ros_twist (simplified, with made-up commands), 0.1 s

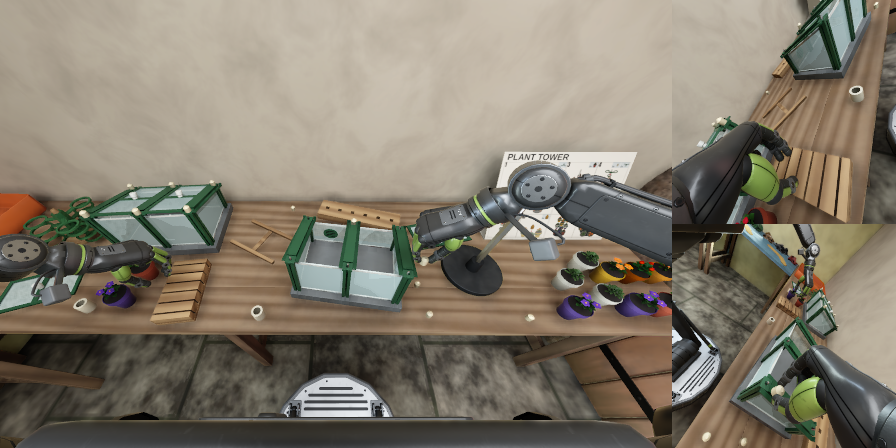R 359 -189 244, 1 1 -100, 9 100 1, 4, tips 16 33 124, 16 59 126, 6 45 63, -10 43 56, -22 41 51. L 369 451 142, 0 0 -100, -76 65 0, 29, tips 15 -25 124, 24 -69 126, 6 -69 125, -10 -40 66, -21 -39 60. Base. Head 0 49. Camera 99 1 649, 66 0 -75, 0 -100 0

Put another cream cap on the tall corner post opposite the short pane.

right_twist: {linear: {x: -0.005, y: 0.050, z: -0.027}, angular: {x: 0.01, y: -0.03, z: -0.10}}
right_gripper: {position: 0.000}
right_thumb: {thumb_x: 0.000, thumb_y: 0.000, thumb_z: 0.000}
right_index: {index_x: 0.000, index_y: 0.000, index_z: 0.000}
right_middle: {middle_x: 0.000, middle_y: 0.000, middle_z: 0.000}
right_ring: {ring_x: 0.000, ring_y: 0.000, ring_z: 0.000}
right_little: {little_x: 0.000, little_y: 0.000, little_z: 0.000}
left_twist: {linear: {x: 0.000, y: 0.000, z: 0.000}, angular: {x: 0.00, y: 0.00, z: 0.00}}
left_gripper: {position: 0.029}
left_thumb: {thumb_x: 0.000, thumb_y: 0.000, thumb_z: 0.000}
left_index: {index_x: 0.000, index_y: 0.000, index_z: 0.000}
left_middle: {middle_x: 0.000, middle_y: 0.000, middle_z: 0.000}
left_ring: {ring_x: 0.000, ring_y: 0.000, ring_z: 0.000}
left_little: {little_x: 0.000, little_y: 0.000, little_z: 0.000}
cmd_vel: {linear: {x: 0.000, y: 0.000}, angular: {z: 0.00}}
head: {pan: 0.00, tilt: 0.00}
